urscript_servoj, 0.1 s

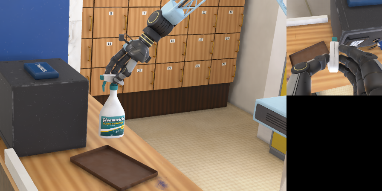R joints -28 35 13 102 49 21 5, 628 567 322, 14 59 -80, 98 -21 2, 18, tips 0 -22 175, 30 19 178, 0 19 178, -30 20 178. Torso joints 698. Camera -1023 1377 888, 82 -47 -33, -47 -88 8
servoj([-0.4800, 0.6055, 0.2290, 1.7881, 0.8597, 0.3611, 0.0888])
rq_move(224)
set_thumb([0.000, -0.022, 0.175])
set_index([0.030, 0.019, 0.178])
set_middle([0.000, 0.019, 0.178])
set_ring([-0.030, 0.020, 0.178])
set_torso([0.698])

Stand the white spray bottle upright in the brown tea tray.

servoj([-0.4927, 0.5690, 0.2746, 1.8548, 0.8606, 0.3528, 0.0582])
rq_move(249)
set_thumb([0.000, -0.003, 0.167])
set_index([0.030, 0.009, 0.174])
set_middle([0.000, 0.008, 0.174])
set_ring([-0.030, 0.009, 0.174])
